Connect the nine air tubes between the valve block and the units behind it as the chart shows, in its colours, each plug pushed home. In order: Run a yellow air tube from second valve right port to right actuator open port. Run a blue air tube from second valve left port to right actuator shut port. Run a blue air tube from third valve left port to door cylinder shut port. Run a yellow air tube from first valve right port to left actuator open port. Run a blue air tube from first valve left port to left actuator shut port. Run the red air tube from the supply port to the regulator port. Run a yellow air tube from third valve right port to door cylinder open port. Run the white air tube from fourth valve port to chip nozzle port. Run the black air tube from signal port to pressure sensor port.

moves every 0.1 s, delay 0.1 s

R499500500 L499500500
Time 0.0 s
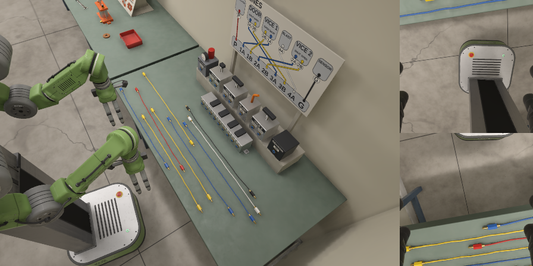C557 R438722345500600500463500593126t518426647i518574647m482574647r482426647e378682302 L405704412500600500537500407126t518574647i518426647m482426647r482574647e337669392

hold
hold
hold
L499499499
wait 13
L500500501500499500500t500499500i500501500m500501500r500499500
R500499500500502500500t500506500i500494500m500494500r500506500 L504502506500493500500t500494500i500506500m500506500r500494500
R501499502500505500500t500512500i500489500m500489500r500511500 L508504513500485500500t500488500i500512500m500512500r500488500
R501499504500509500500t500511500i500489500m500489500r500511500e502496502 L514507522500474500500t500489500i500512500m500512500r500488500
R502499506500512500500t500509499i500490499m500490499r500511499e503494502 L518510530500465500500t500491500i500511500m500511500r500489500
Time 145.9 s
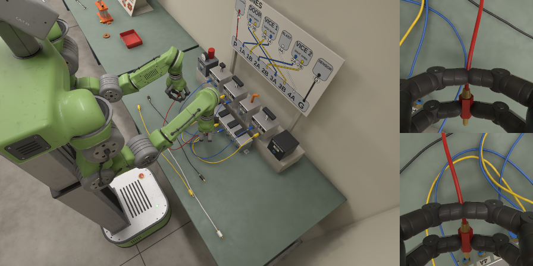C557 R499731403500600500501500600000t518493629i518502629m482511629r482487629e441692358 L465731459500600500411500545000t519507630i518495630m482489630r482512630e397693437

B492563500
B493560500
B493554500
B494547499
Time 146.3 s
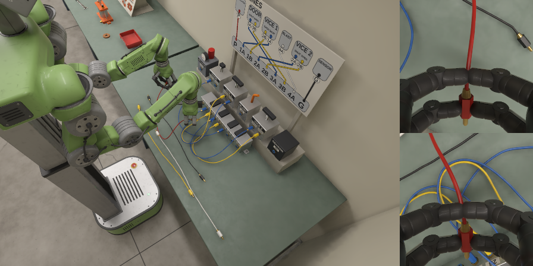C557 R485730421500600500501500600000t518493629i518502629m482511629r482487629e425692378 L451731476500600500411500545000t519507630i518495630m482489630r482512630e381693456

B495537500
B497527500
B498516500
hold
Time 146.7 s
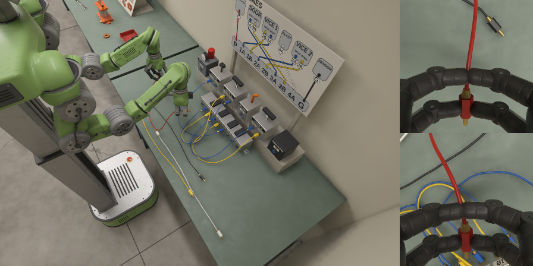C557 R477730430500600500502500600000t518493629i518502629m482511629r482487629e418692388 L443731486500600500411500545000t519507630i518495631m482489630r482512630e374693466

hold
hold
hold
hold
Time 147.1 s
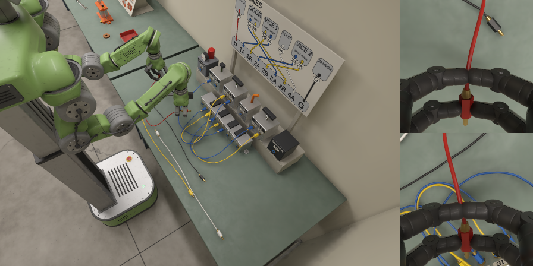C557 R478731429500600500502500600000t518493629i518502629m482511629r482487629e417692388 L444731485500600500411500545000t519507630i518495631m482489630r482512630e374693466

hold
hold
hold
hold
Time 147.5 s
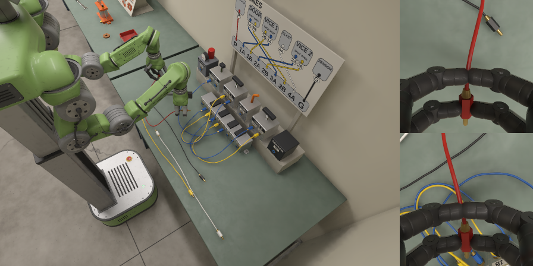C557 R477731430500600500502500600000t518493629i518502629m482511629r482487629e417692388 L444731486500600500411500545000t519507630i518495631m482489630r482512630e374693466

R499504506498496499500 L510497500499504498500
R498509516496492499500 L521495502497508497500e517494506
R499515524493488498500 L532493505495512495500e523490510
R500519528492486498500 L539495507494514493500
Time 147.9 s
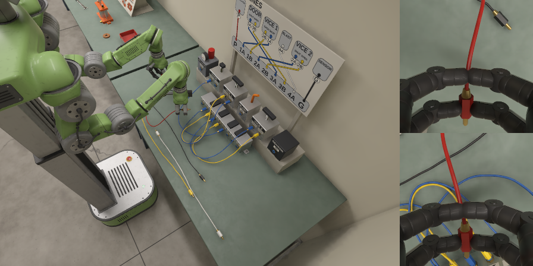C557 R477734435502600494492506600000t518493629i518502629m482511629r482487629e419692391 L452729486503600496416505554000t519507630i518495631m482489630r482512630e379690468

R502522528492484497500 L543498507494516492500
R505522527492484497500 L543503506494516492500
R509524523492484497500 L542508507494516492500
R513525519492483497500 L541510510494516491500
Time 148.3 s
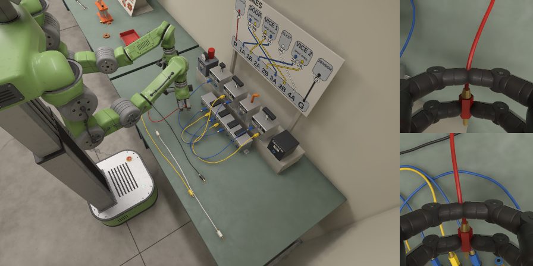C557 R481745446508598481468520592000t518492630i518502630m482511629r482487629e423694401 L472731489510598484433519572000t519507630i518495631m482489630r482512630e393689474

R517526516492484497500 L539509516494516491500
R519525515493485497500 L537506520494514492500
R519521513495489497500 L531502519496510494500
R516515510497492498500 L523500515498506495500
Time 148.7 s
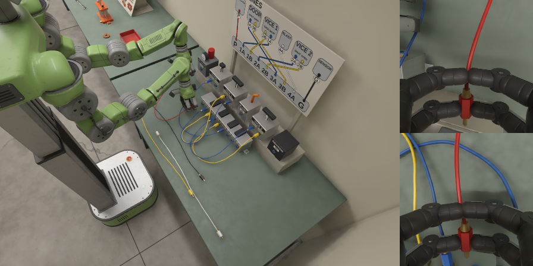C557 R488754452514595474453530583000t518492630i518502630m482511629r482487629e428695410 L485734495514596475447529580000t519507631i518495631m482489630r482512630e405683482

R509507505 L512499508499503496500
hold
R499499499
hold
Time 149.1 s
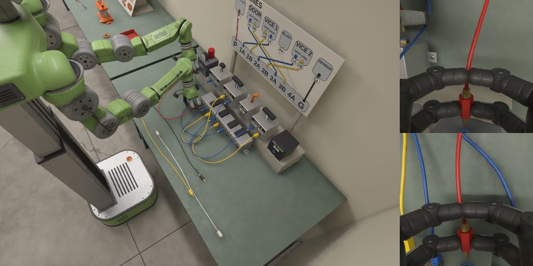C557 R491756453516595473451531581000t518492630i518502630m482511629r482487629e430695411 L489734497516595473450531581000t519507631i518495631m482488630r482512630e407682484

hold
hold
L500500500
R500500499
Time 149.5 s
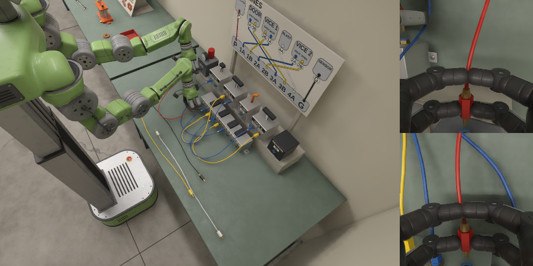C557 R491756453516595473451531581000t518492630i518502630m482511629r482487629e430695411 L489734497517595473450531581000t519507631i518495631m482488630r482512630e407682484

hold
L499499499
hold
Rm500473480
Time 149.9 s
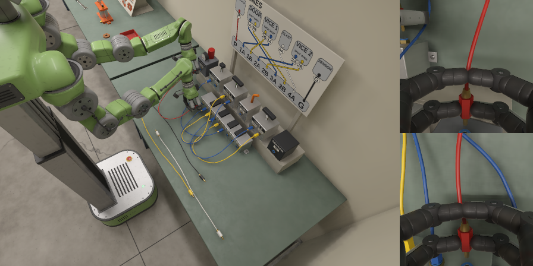C557 R491756453516595473451531581000t518492630i518502630m482511629r482487629e430695411 L489734497517595473450531581000t519507631i518495631m482488630r482512630e407682484

hold
hold
hold
hold
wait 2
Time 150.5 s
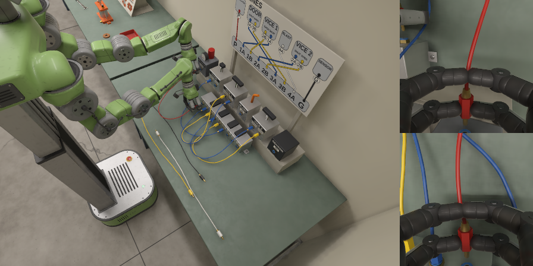C557 R491756453516595473451531581000t518492630i518502630m482511629r482487629e430695411 L489734497517595473450531581000t519507631i518495631m482488630r482512630e407682484

hold
hold
hold
hold
